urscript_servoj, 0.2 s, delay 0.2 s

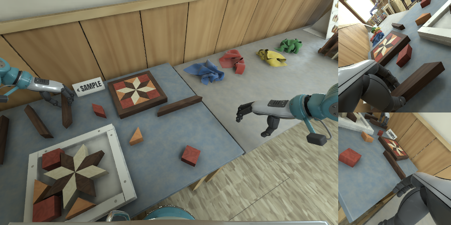R joints 56 83 -62 127 79 -46 -1, 401 -279 102, 0 0 -100, 71 71 0, 71, tips 15 3 124, 21 90 126, 4 90 126. L joints 59 43 -23 43 81 -88 -82, 550 442 49, 0 0 -100, -42 91 0, 19, tips 15 -28 124, 21 -62 126, 5 -62 126. Torso joints 311. Base. Camera 142 0 518, 61 0 -80, 0 -100 0
servoj([0.9785, 1.4439, -1.0852, 2.2247, 1.3803, -0.7944, -0.0199]) # right
rq_move(65) # right
set_thumb([0.015, 0.003, 0.124]) # right
set_index([0.021, 0.090, 0.126]) # right
set_middle([0.004, 0.090, 0.126]) # right
servoj([1.0332, 0.7535, -0.4058, 0.7469, 1.4132, -1.5369, -1.4386]) # left
rq_move(205) # left
set_thumb([0.015, -0.028, 0.124]) # left
set_index([0.021, -0.062, 0.126]) # left
set_middle([0.005, -0.062, 0.126]) # left
set_torso([0.311])
set_base([0.000, 0.000, 0.0000])

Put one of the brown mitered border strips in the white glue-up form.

servoj([0.9784, 1.4454, -1.0852, 2.2272, 1.3789, -0.7939, -0.0180]) # right
set_index([0.021, 0.090, 0.125]) # right
servoj([0.8329, 0.9247, -0.2828, 1.1882, 1.5211, -1.5997, -1.1827]) # left
rq_move(244) # left
set_thumb([0.016, -0.044, 0.120]) # left
set_index([0.020, -0.051, 0.122]) # left
set_middle([0.005, -0.056, 0.123]) # left
set_base([0.000, 0.000, -0.0002])
